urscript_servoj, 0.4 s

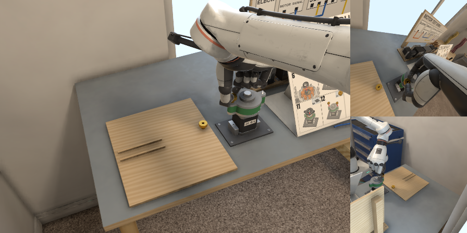R joints -1 -3 105 -60 79 59, 563 -109 136, 2 0 -100, 37 -93 0, 7, tips 22 46 155, 25 84 157, 9 64 89, -14 61 79, -31 59 72. Torso joints 300. Camera 107 315 635, 65 -35 -67, -53 -85 -7
servoj([-0.0126, -0.0544, 1.8403, -1.0438, 1.3745, 1.0246])
rq_move(242)
set_thumb([0.022, 0.046, 0.155])
set_index([0.025, 0.084, 0.157])
set_middle([0.009, 0.064, 0.089])
set_ring([-0.014, 0.061, 0.079])
set_little([-0.031, 0.059, 0.072])
set_torso([0.300])

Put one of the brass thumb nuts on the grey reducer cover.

servoj([-0.0377, 0.0040, 1.7768, -1.1121, 1.5161, 1.0982])
rq_move(237)
set_thumb([0.022, 0.044, 0.155])
set_index([0.026, 0.086, 0.158])
set_little([-0.030, 0.059, 0.073])
